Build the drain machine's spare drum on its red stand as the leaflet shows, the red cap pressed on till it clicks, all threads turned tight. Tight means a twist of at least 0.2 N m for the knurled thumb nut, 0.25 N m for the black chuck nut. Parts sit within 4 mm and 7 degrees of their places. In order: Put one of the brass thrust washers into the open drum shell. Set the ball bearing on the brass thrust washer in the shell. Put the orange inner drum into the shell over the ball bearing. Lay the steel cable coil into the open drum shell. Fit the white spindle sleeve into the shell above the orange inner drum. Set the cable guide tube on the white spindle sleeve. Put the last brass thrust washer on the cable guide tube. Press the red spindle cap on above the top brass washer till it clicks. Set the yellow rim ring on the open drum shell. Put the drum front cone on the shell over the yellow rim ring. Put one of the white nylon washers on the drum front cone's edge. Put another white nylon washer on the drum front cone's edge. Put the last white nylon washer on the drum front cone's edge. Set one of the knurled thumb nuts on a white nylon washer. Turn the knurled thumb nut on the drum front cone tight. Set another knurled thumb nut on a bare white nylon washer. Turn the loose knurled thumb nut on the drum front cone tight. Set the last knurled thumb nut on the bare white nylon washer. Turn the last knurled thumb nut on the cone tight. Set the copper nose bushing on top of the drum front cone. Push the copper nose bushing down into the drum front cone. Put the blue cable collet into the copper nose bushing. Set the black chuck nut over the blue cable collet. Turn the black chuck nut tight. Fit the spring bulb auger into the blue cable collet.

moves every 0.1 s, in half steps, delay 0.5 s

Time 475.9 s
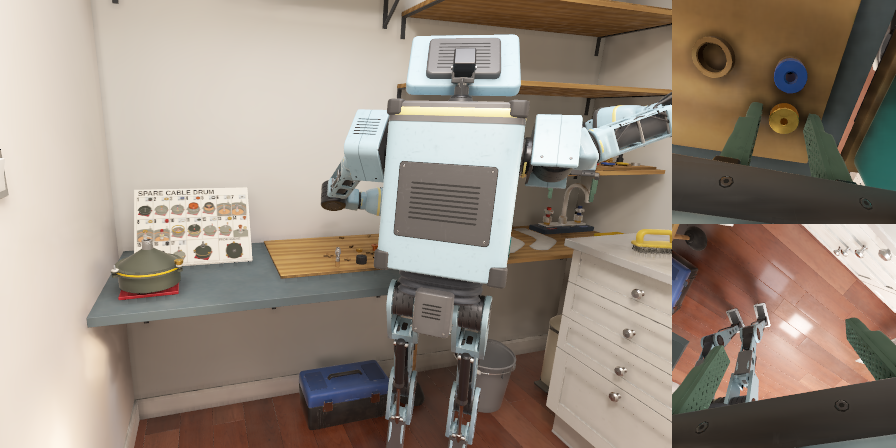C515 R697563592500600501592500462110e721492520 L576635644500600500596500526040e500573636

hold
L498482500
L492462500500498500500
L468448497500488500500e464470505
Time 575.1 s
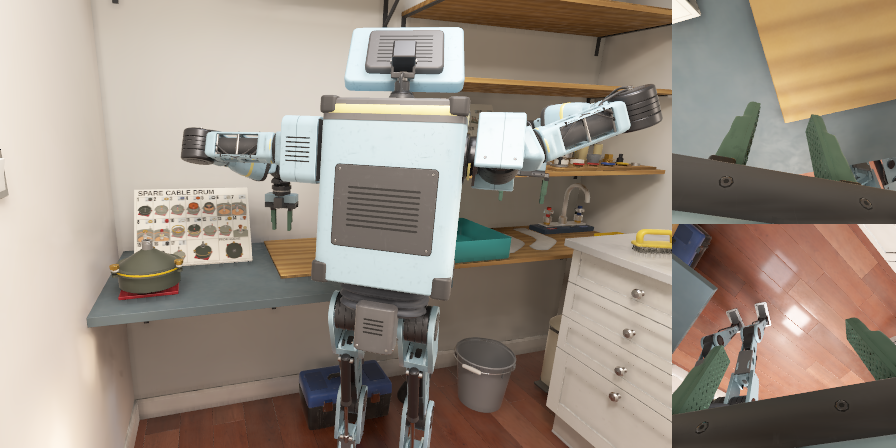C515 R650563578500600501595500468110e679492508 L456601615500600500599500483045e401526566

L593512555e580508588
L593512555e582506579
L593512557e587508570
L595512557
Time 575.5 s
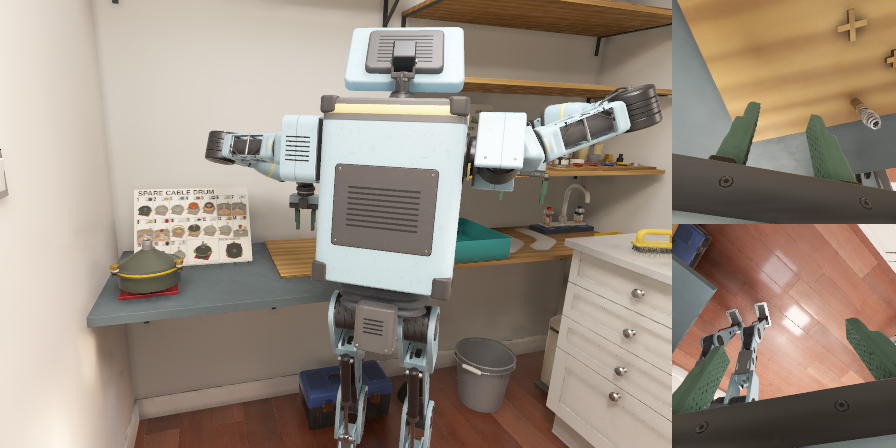C515 R650563578500600501595500468110e679492508 L477604627500600500599500483045e411529592

L595512557
L592514553
L593516555502500500500
L593520555
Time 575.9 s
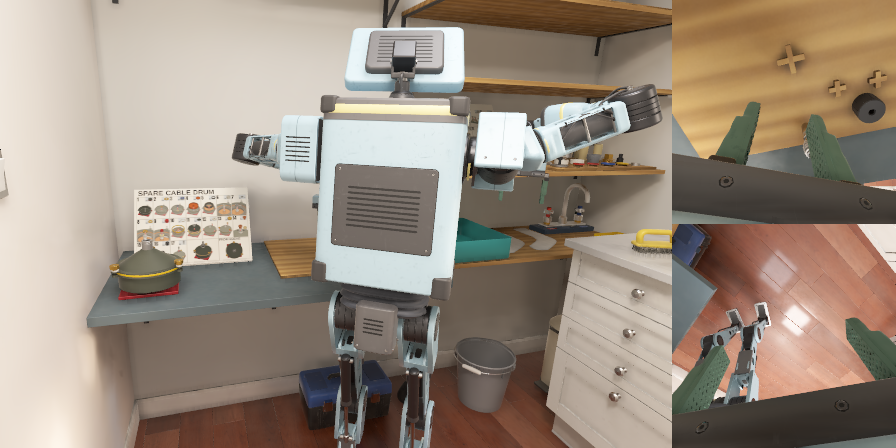C515 R650563578500600501595500468110e679492508 L497607639500600500599500484045e429531611

L590526554e606518525
L586532552e606520516
L572542544e593526509
L552548532
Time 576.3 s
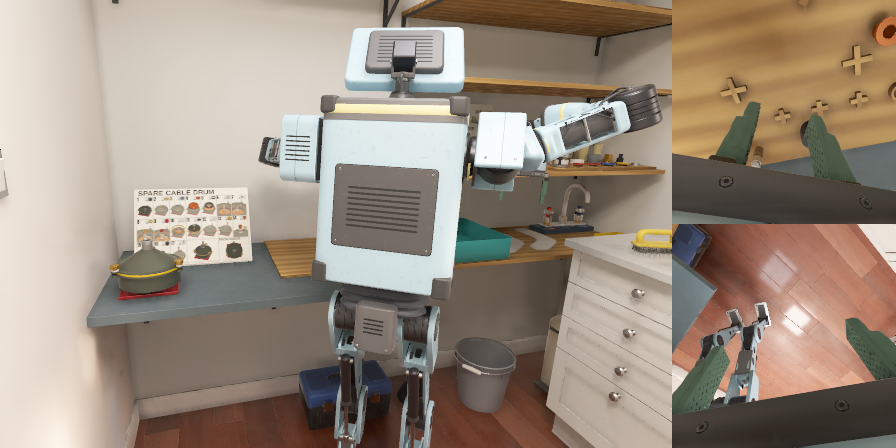C515 R650563578500600501595500468110e679492508 L518609651500600499599500484045e449534624

L528542520
L510530510
L500520502502500500500
L500508500
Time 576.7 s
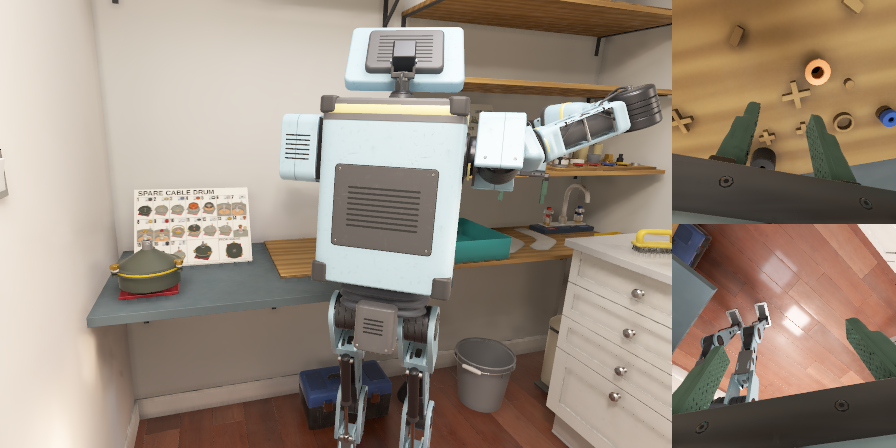C515 R650563578500600501595500468110e679492508 L538615663500600499599500484045e472538629

hold
hold
hold
hold
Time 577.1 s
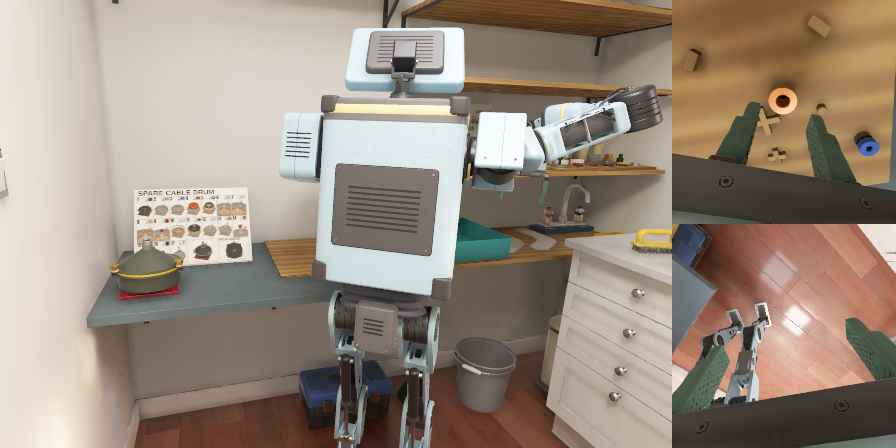C515 R650563578500600501595500468110e679492508 L545624667500600499599500484045e483544629

L498504500
L498506498
L500506498
hold
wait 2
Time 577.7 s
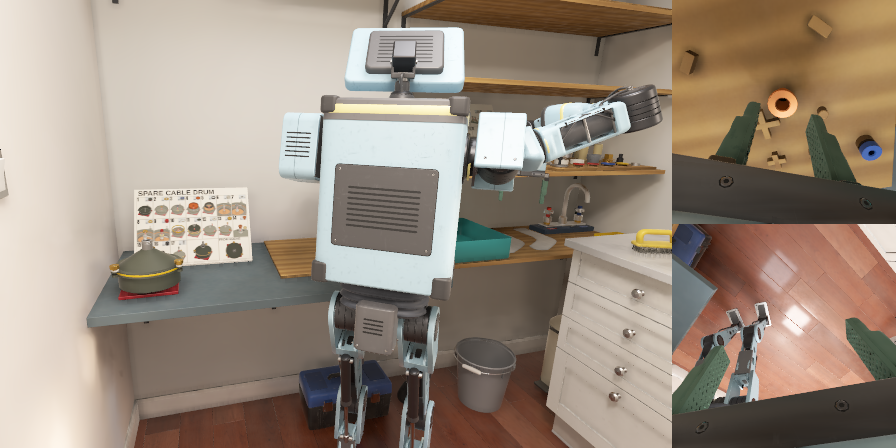C515 R650563578500600501595500468110e679492508 L545625667500600500599500484045e483545629

L499512504
L499524506
L499528504
L499520504
hold
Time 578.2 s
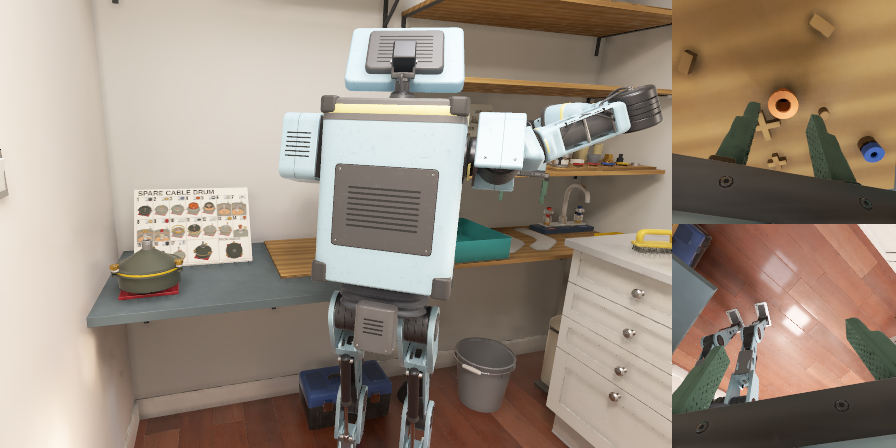C515 R650563578500600501595500468110e679492508 L545626667500600500599500484045e483545629

L500502500
L502500500500500500481
hold
hold
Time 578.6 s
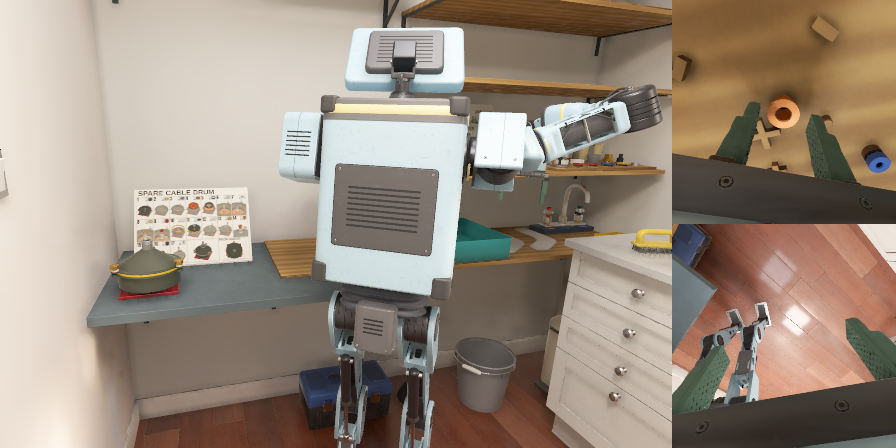C515 R650563578500600501595500468110e679492508 L545630668500600500599500484045e485548628

hold
hold
L500500500500500500495
hold
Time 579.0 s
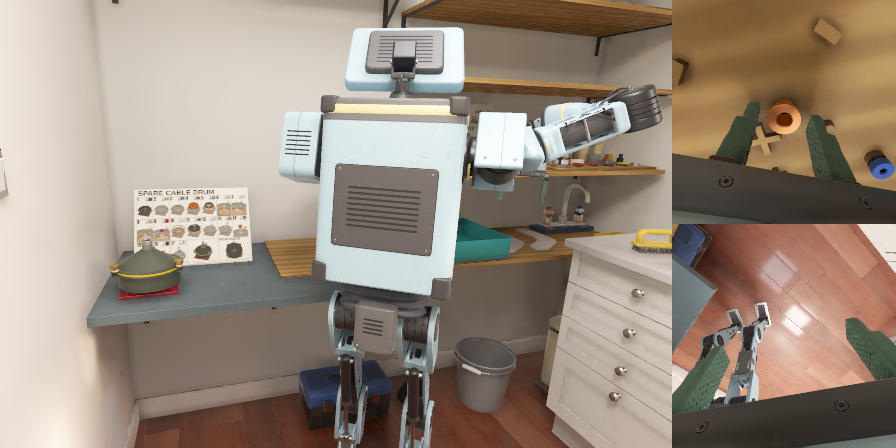C515 R650563578500600501595500468110e679492508 L545631668500600500599500484039e485548628

hold
L498482498
L493462497
L478444490
L458436477e432456506
L433440465e409454501
L417450455e395462491
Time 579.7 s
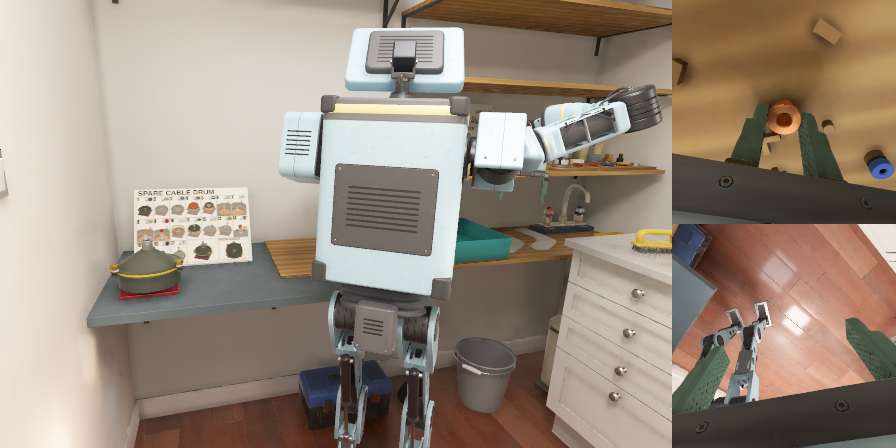C515 R650563578500600501595500468110e679492508 L545631668500600500599500484030e485548628

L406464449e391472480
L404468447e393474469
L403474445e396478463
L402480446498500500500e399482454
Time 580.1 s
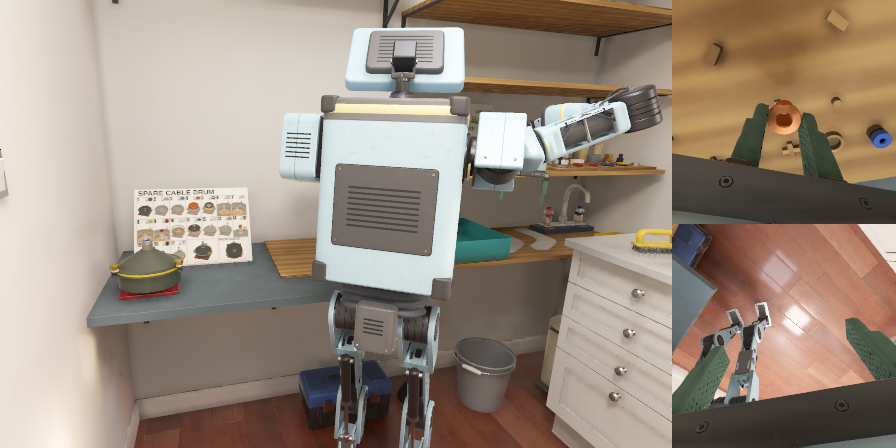C515 R650563578500600501595500468110e679492508 L539618665500600501599500484030e476542629

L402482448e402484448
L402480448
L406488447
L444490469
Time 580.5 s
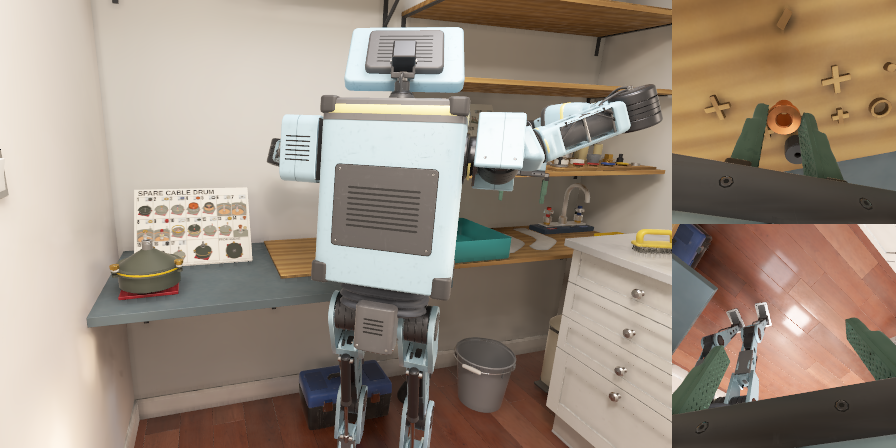C515 R650563578500600501595500468110e679492508 L519610654500600501599500484030e453535625

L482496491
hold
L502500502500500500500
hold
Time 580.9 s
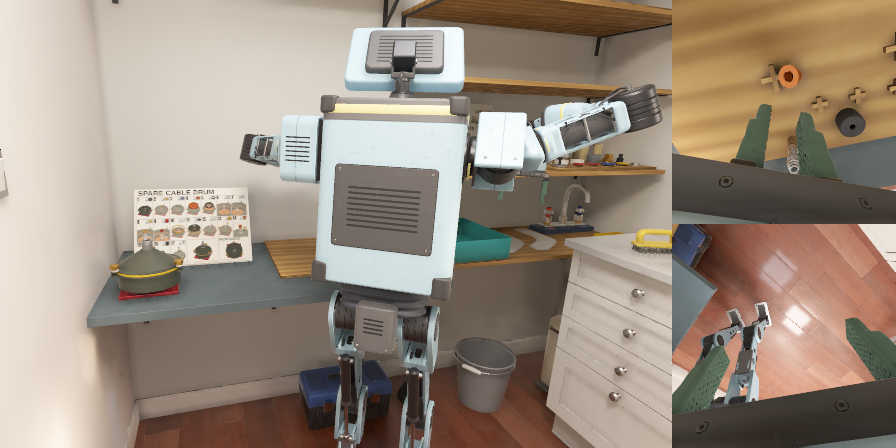C515 R650563578500600500595500468110e679492508 L498606643500600501599500484025e432531614

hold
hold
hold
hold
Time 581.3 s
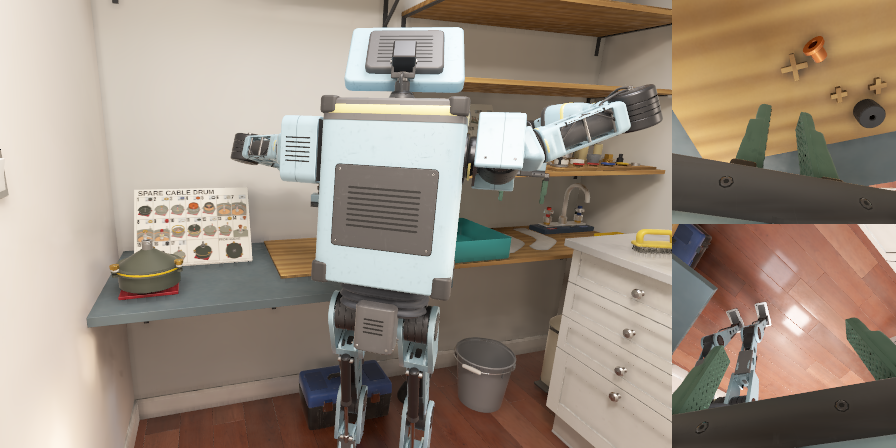C515 R650563578500600501595500468110e679492508 L493605640500600501599500483025e425530609

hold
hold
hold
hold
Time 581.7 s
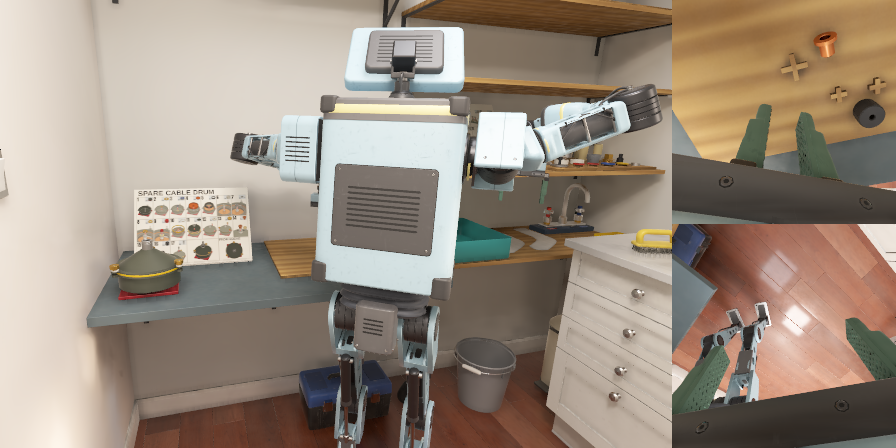C515 R650563578500600501595500468110e679492508 L493605640500600501599500483025e425530609

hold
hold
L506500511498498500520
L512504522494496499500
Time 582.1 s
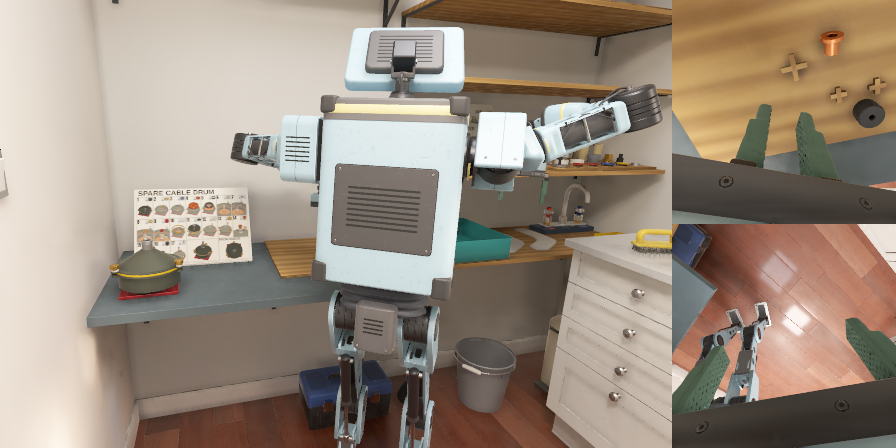C515 R650563578500600501595500468110e679492508 L493605640500600501599500483025e425530609

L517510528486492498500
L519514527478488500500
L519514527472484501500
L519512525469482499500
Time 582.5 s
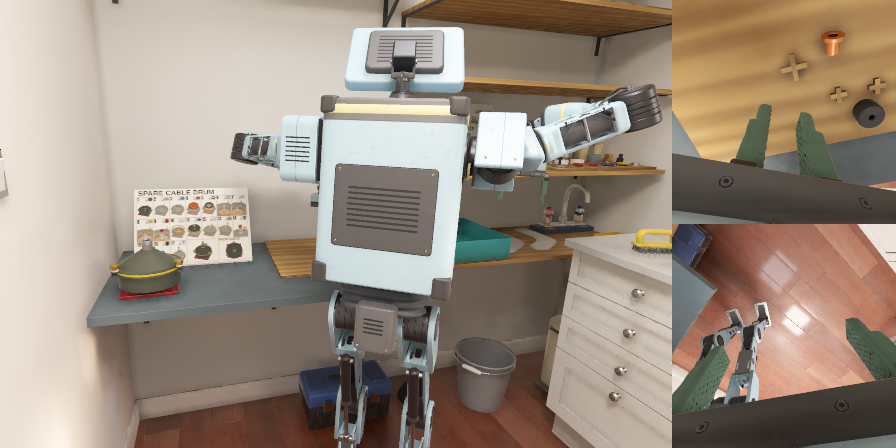C515 R650563578500600501595500468110e679492508 L493605640500600501599500484025e425530609

L519512525469482499500
L519512525469482499500
L520512525469482499500
L520512525469482499500
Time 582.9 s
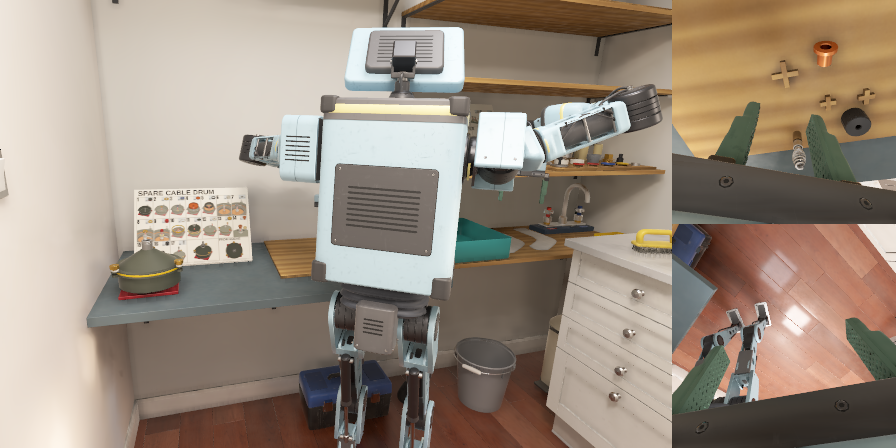C515 R650563578500600501595500468110e679492508 L497607646501599488600498491045e431532614

L519514527471482499500
L519518529471484499500
L519524527476486500500
L518530525482490501500
